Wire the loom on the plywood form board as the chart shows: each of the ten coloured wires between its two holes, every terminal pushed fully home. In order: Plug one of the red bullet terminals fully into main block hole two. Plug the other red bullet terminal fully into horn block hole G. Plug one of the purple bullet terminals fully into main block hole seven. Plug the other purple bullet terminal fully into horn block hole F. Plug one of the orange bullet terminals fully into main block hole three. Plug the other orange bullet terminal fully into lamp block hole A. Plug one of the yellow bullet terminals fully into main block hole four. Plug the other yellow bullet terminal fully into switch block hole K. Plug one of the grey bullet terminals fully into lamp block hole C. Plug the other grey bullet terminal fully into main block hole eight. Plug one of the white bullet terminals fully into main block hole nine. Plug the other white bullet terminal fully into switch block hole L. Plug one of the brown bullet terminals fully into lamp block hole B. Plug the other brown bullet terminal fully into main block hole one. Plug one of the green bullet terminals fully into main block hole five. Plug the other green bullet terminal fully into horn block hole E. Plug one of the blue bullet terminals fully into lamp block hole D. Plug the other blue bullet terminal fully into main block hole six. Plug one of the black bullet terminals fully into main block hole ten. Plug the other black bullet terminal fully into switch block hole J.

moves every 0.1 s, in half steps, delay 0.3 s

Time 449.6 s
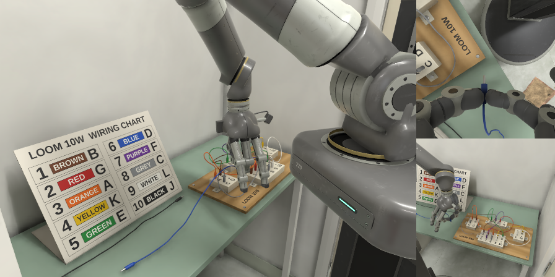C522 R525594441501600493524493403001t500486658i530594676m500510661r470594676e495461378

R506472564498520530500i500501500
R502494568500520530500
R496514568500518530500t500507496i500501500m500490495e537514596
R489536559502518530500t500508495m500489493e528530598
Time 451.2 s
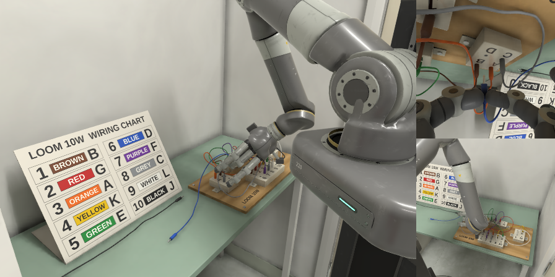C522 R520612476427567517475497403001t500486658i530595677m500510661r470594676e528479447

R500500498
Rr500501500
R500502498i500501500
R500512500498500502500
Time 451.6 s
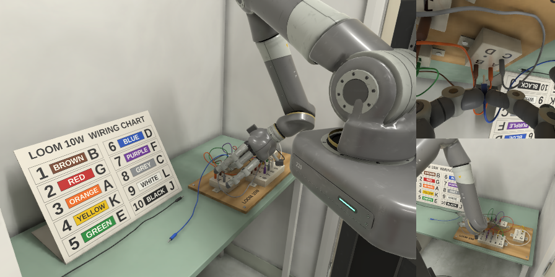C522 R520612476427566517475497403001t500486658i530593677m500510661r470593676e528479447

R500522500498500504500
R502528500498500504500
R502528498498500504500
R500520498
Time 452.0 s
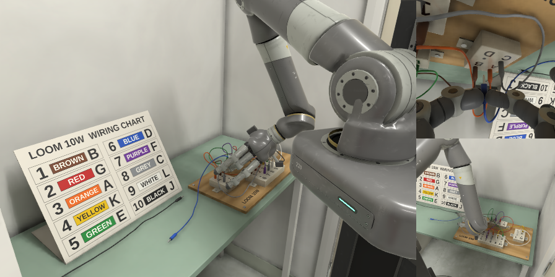C522 R520615476426566516475495403001t500485658i530595677m500510661r470594676e529481449

R500512500500500502500
R500508500
R500506500
R500504500
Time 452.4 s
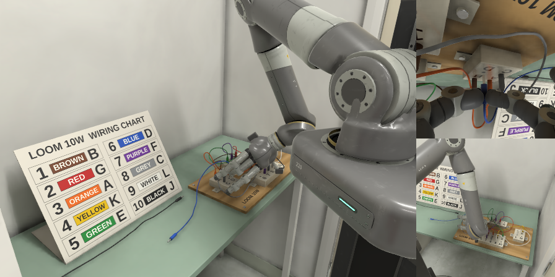C522 R520619476425564515475494403001t500485658i530595677m500510661r470594676e531486452

R500504500
hold
hold
R502502498t500507497i500501499m500489494r500502499
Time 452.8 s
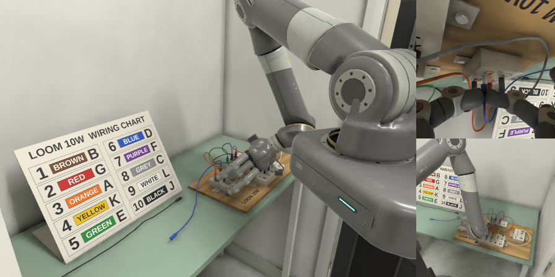C522 R520620476425564515475494403001t500485658i530595677m500510661r470594676e531487452

R502504500t500510495i500503498m500484490r500503499
R500506500t500513492i500502499m500479486r500502499
R500506500t500515491i500501500m500476483
R500508498t500518489i500499501m500472480r500499500
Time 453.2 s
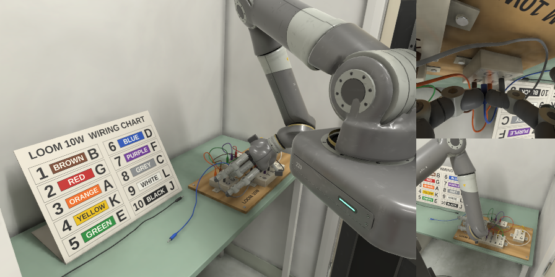C522 R520621476425564515475494403001t500486658i530595676m500510661r470596676e531488453

R500508498t500520486m500469476r500499501
R500508500t500522484m500466472r500499501
R500508500t500525482i500499500m500463468
R498508498
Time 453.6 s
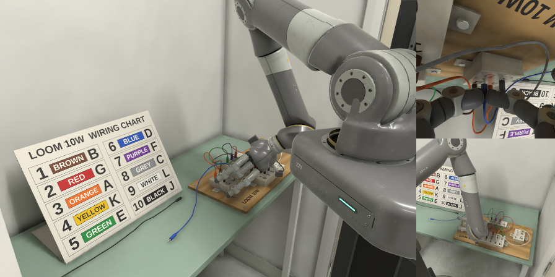C522 R520622476425564515475494403001t500486658i530596676m500510661r470596676e531488453

R498510498r500499500
R498510500
R498512500
R498514498
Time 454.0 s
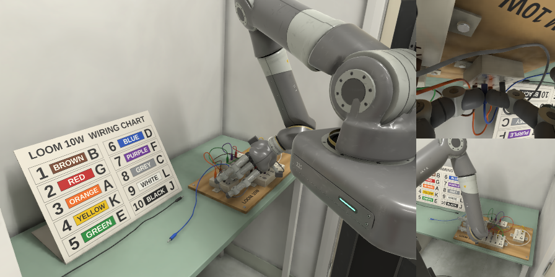C522 R520622476425564516475494403001t500486658i530595676m500510661r470595676e531489453

R498514498
R498514500
hold
R498510498
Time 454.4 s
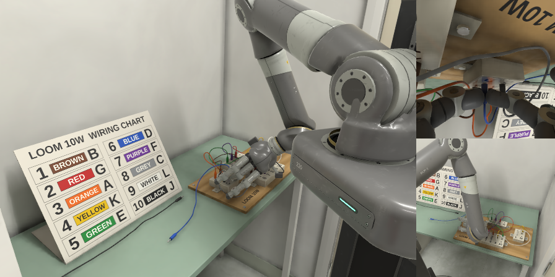C522 R520623476425564515475494403001t500486658i530595676m500510661r470595676e531490454

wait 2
R500506498t500522484i500503499m500466472r500503499
R500500498t500512491i500514493m500480485r500514492e494502498
Rt500499498i500521487m500499496r500521488
R502496500t500495500i500524484m500507499r500521487
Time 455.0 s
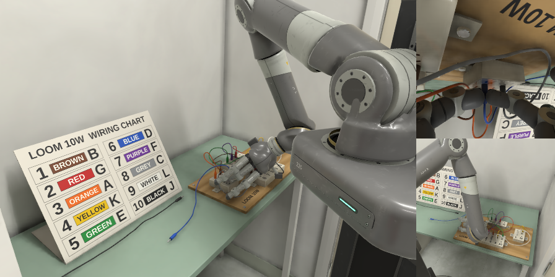C522 R520623476425564515475494403001t500486658i530595676m500510661r470595676e531490454

R510478505498502500500t500494500m500508499r500518487
R517456511498506496500t500494500i500510492m500509501r500511491
R517446513497514490500t500497500i500505496m500503500
R515446511493524484500
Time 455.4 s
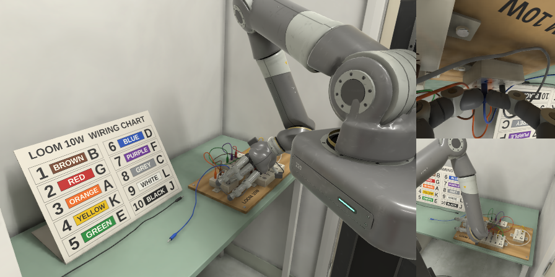C522 R521621476425565515475493404008t500483658i530620661m500514660r470618663e530488453

R515446511491530479500t500501500m500499500
R516444509489530479500
R512444505487530479500
R510444503487530479500
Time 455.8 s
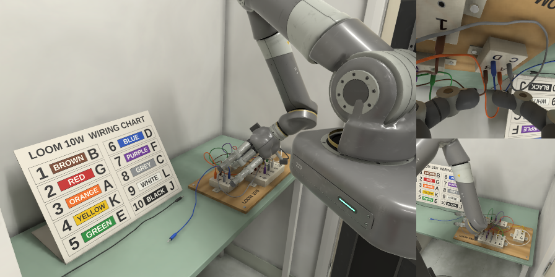C522 R525610479436573524459493409014t500480658i530625657m500518660r470624657e526473442

R506442496487530481500
R502442492485530483500
R497446484483528483500e496438404
R489450475481528483500
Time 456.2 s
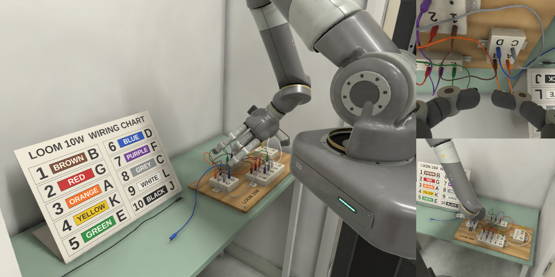C522 R528597479453584529438492422013t500481658i530625657m500517660r470624657e522456423

R480460467481530483500
R474470462481530485500
R470480458481528487500
R466490458481528489500
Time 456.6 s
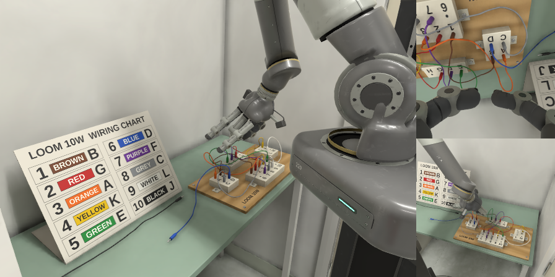C522 R526587474470592526422491439013t500481658i530625657m500517660r470624657e523444403

R464500456479528489500
R465504454478528491500
R465508454478530493500
R464512456476530493500
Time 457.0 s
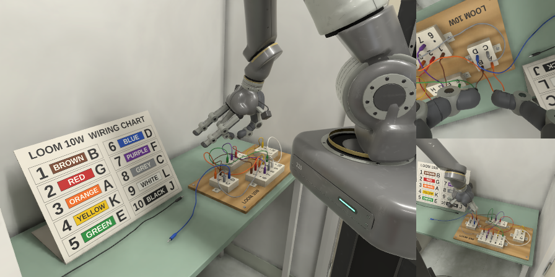C522 R520584464483597517410491458013t500481658i530625657m500517660r470624657e519442390

R464518456476530495500
R464520458476530497500
R466520458476528499500
R466520460476528501500
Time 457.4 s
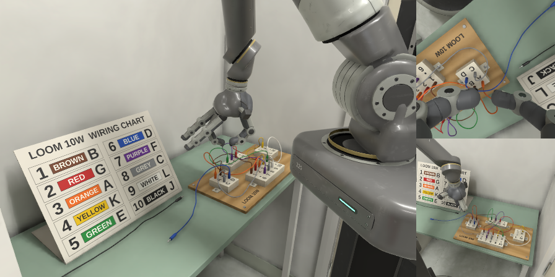C522 R512587454490599504402491481013t500481658i530625657m500517660r470624657e511447384

R468524458476530503500
R466524460478530505500
R468526460478528505500
R468528462478528507500
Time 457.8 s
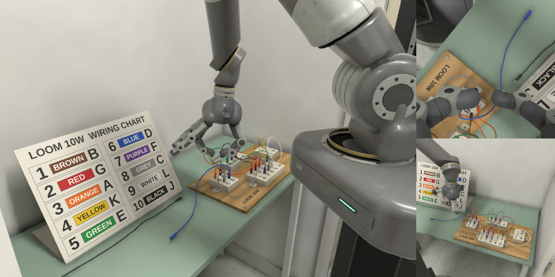C522 R505592444490599488401491505013t500481658i530625657m500517660r470624657e505451385

R468530464477528509500
R470530464477528509500
R470532464477528511500
R470534464479530511500
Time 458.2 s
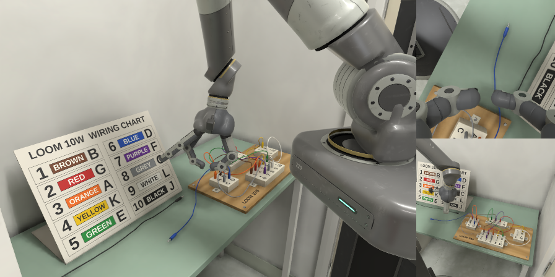C522 R498598435482595475405490528013t500481658i530625657m500517660r470624657e503455391

R472536466481530513500
R474536466481528515500
R476540469481528515500
R478542471483528515500
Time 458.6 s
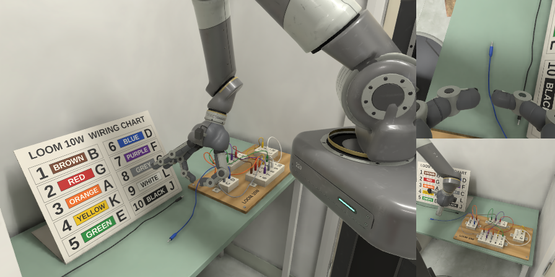C522 R491605427469589466414489550013t500481658i530625657m500517660r470624657e502460400

R480546473485530517500
R481548477485528519500
R487546485489522515500e497558560
R492542492493516512500e493554544
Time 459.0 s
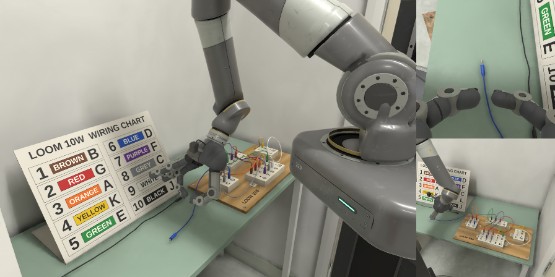C522 R485614420452579463428489569013t500481658i530625657m500517660r470624657e501468413

R498528494498510506500
hold
R502500500500500500500
hold
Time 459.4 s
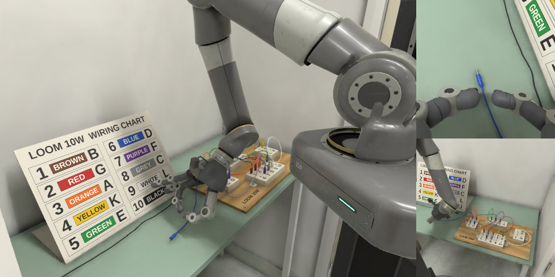C522 R483623418441573465439488578013t500481658i530625657m500517660r470624657e500479422

hold
R494506496
R486514491
R477528485
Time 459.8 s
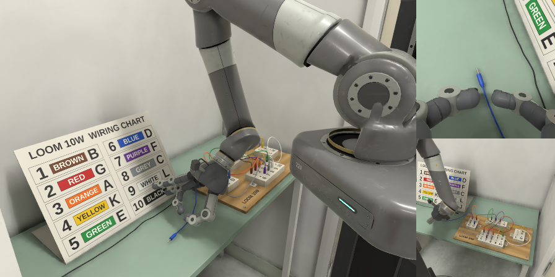C522 R483623418441573465439488578013t500481658i530625657m500517660r470624657e500479422

R471536478
R475536481
R483532487
R490524495
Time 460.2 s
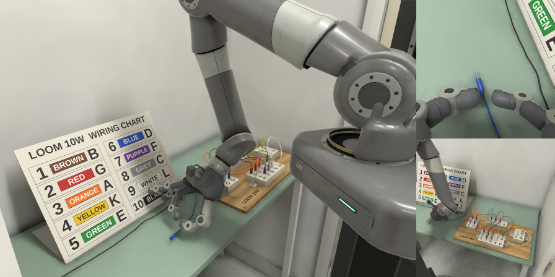C522 R478628415441573465439488578013t500481658i530625657m500517660r470624657e497484422

R498516498
R500508500
R500504500
hold
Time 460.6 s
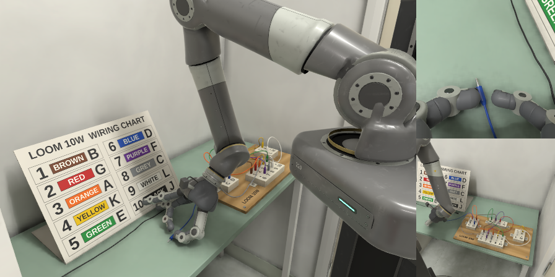C522 R476634413441573465439488578013t500481658i530625657m500517660r470624657e495489422

hold
Rt500504501m500495500
hold
Rm500495500
Rt500504500m500495500
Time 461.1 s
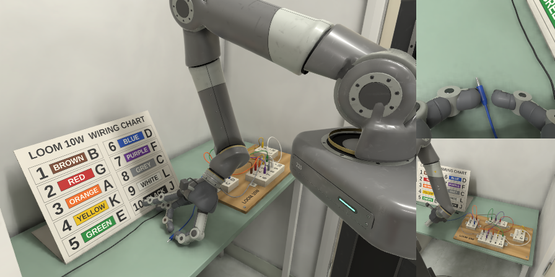C522 R476634413441573465439488578012t500482657i530625657m500517660r470624657e495489423

Rm500495500
Rt500499500m500499500
Rt500501498i500498501m500495496r500498502
Rt500502498i500496504m500494496r500493506
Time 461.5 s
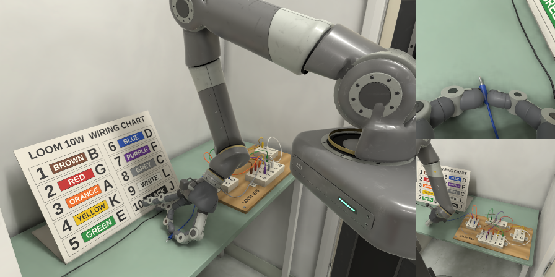C522 R476634413441573465439488578002t500486658i530625657m500511661r470624657e494489423

Rt500504498i500494505m500493496
R502498500t500505498i500492506m500492496r500493506
R502490498i500492506r500492506
R500482498t500506497i500492506m500491496r500492506
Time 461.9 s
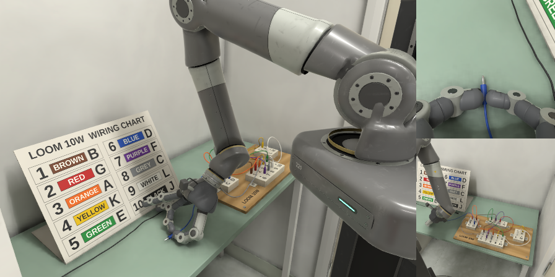C522 R476634413441573465439488578002t500485657i530621660m500510659r470622659e494489423

R500474500t500507496i500492505m500491495r500492506
R500468500i500492505r500492505
R500470500t500505497i500492505m500494497r500492505e505472486
R498476500i500492505r500492505e503480488
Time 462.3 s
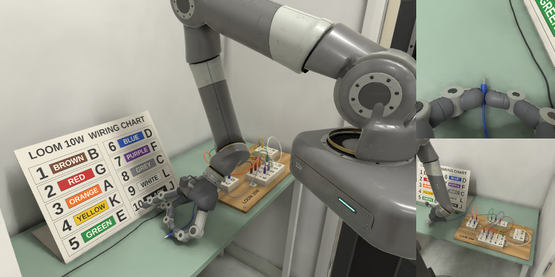C522 R476631413441573465439488578002t500485658i530612667m500510659r470614666e496485421

R498486500i500492505r500492505e502488494
R500494500i500493504r500492505e502496498
hold
hold
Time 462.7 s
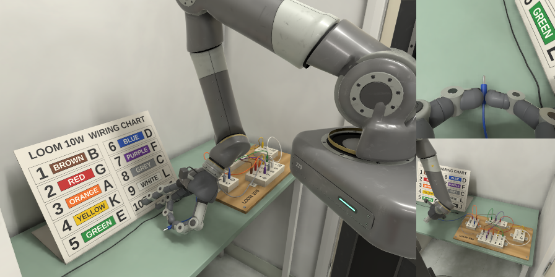C522 R475626413441573465439488578002t500485658i530602673m500510660r470604672e497480419

hold
R519482517511496489500i500498500m500493496r500499500
R538464536519494475500
R551448547524492471500t500506497i500498500m500492496r500499500
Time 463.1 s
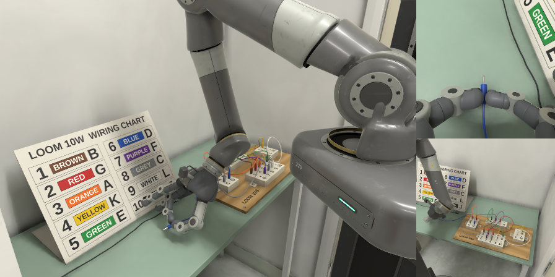C522 R476625413441573465439488578002t500485658i530598675m500510660r470599675e497480419

R561444554526492471500t500507496m500490495r500498501
R565442560526492471500t500508496i500499501m500489494r500497501e520432423
R567444562526492471500t500509494m500487492e518442425
R569446562526494471500t500510494m500486491
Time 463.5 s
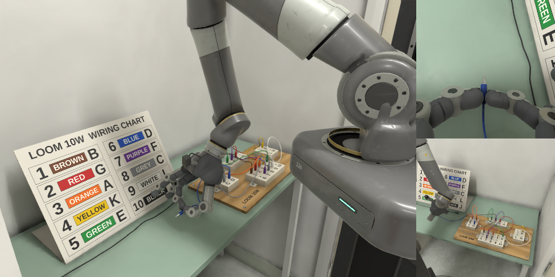C522 R487616423457587476433487573001t500485658i530595676m500510660r470597675e500464405

R569448562528494472500t500511493m500484490
R570450564530492472500
R570452564530492472500t500512493
R570456566530492472500
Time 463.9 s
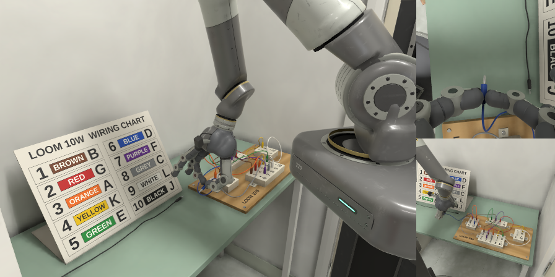C522 R502604437477597492427488567001t500485659i530595676m500509659r470595676e504453392

R572460568530492474500
R574466568532494474500
R576474566531494476500
R570484564529492478500
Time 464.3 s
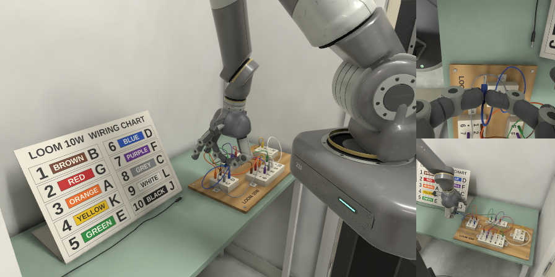C522 R517595452495599513421488560001t500485659i530595677m500509659r470595676e506450382

R566494564529494480500e489512517
R557506553525494483500e490514529
R542516532519496485500e479526525
R533522524515498489500e450552505
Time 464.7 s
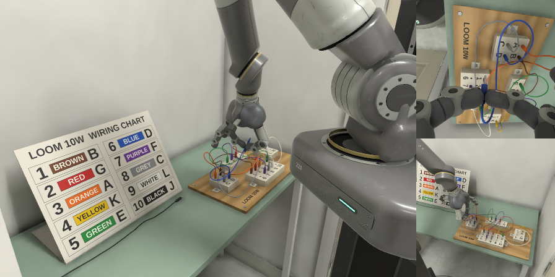C522 R533591467509594534416488554001t500485659i530595677m500509659r470595676e504452382

R527522522515498491500e428578490
R525522523515496491500t500510493i500499500m500487493r500499500e427588488
R523530521517496491500t500509494m500489494e427602486
R519542517519496489500e427620478
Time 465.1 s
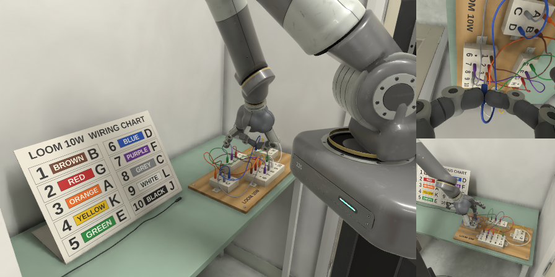C522 R541595473515588545414489550001t500485659i530595677m500509659r470595676e495462385

R513550513519496489500t500510493m500487493e431632472
R512550509521496489500t500511493i500501500m500486492r500501500e442636465
R508550506525494487500t500512492m500484491e453644447
R504548502527494488500e464646428
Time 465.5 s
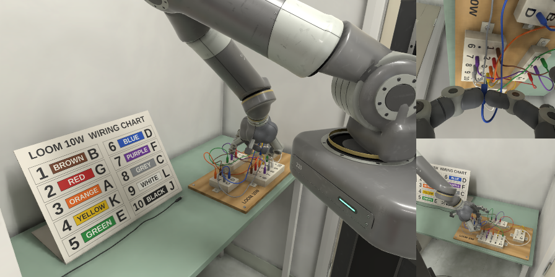C522 R545603478520580556412490547001t500485659i530593677m500509660r470593676e480486381

R502532498519496491500e483602447
hold
Rm500485491
Rt500508494i500499500m500490495r500499500
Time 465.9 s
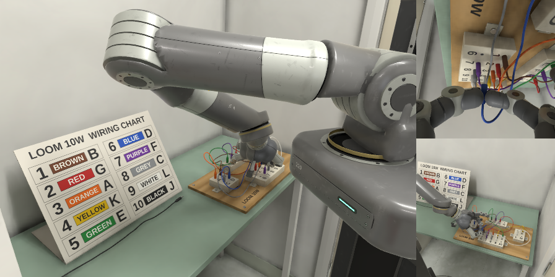C522 R546612479524568569410490542001t500485659i530595677m500509660r470595676e473513370

Rt500506496m500493497
hold
hold
Ri500501500r500501500
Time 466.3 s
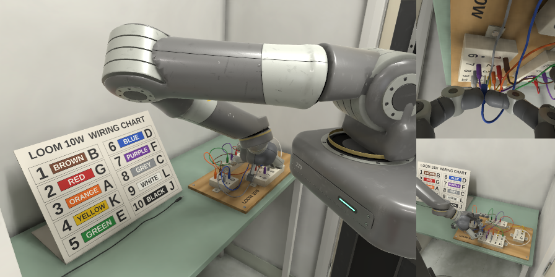C522 R547612479524568570410490541001t500485659i530594677m500509660r470594676e472514369

R500504500
R500516500502500500500
R500524498504500498500
R498528498504500498500
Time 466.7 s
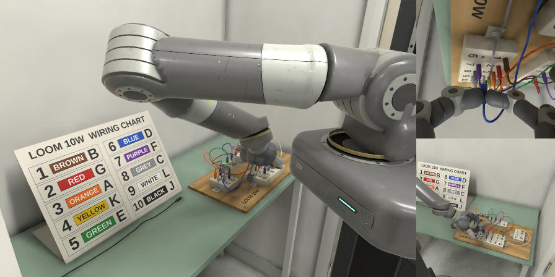C522 R547613479524568569410490541001t500485659i530594677m500510660r470594676e472514369

R498526498
R500518500
R502510500
R500508498
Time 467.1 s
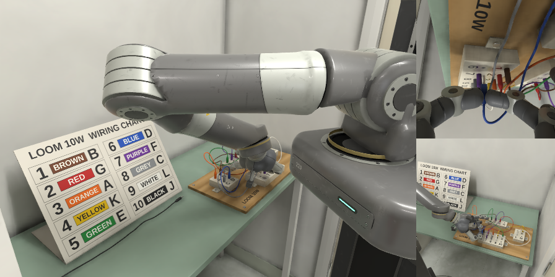C522 R546618479525566571409490541001t500485659i530595677m500510660r470595676e472522367

R500506500
R500504500
R500504500
hold
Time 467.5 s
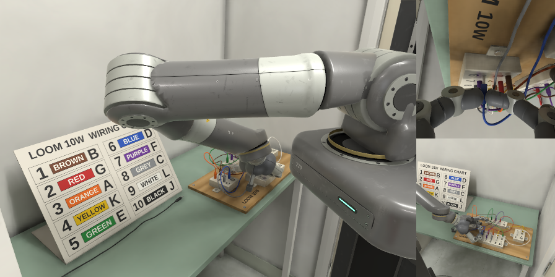C522 R546620479525566571410490541001t500485659i530595677m500510660r470595676e472524366

Rm500492495
Rt500508495m500490494
Rt500509495m500488493
Rt500513492i500503498m500482488r500503499
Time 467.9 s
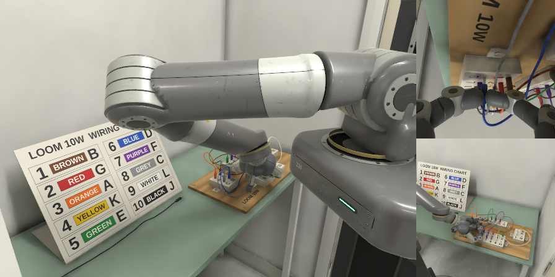C522 R547621479525566571410490541001t500485659i530595677m500510660r470595676e472525366

R498504502t500519487i500504498m500472479r500504498
Rt500524482i500503498m500465471r500502499
R496506502i500499500m500465470
R494508502t500525481m500464470r500498501
R494508504i500498501
R496510504r500498501
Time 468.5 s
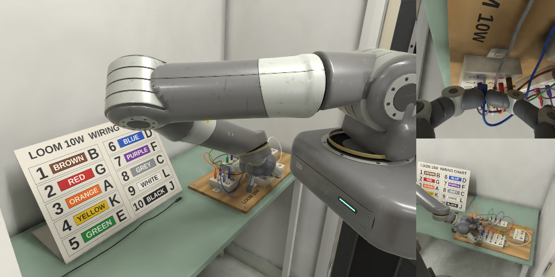C522 R547621479525566571410490541001t500485659i530597675m500510660r470597675e472525367

R496508502
R496508502
hold
hold
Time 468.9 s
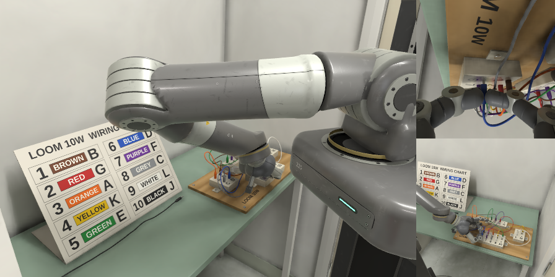C522 R546622479525566571410490541001t500485659i530595676m500509661r470596676e472526367

R498504500t500526481m500464469r500499500
R500502500t500521485i500505498m500470476r500505498
R500500500t500509493i500518490m500487490r500517491
Rt500497498i500519489m500504498r500520488
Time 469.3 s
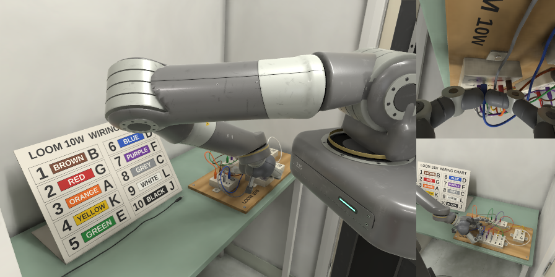C522 R546622479525566571410490541001t500485659i530595676m500509661r470596676e472526366

R500496504t500495499i500520487m500508499r500516489
R502492508t500494499i500511493m500509499r500514489
R502490508t500496500i500510492r500511491
R502490508i500514487m500502500
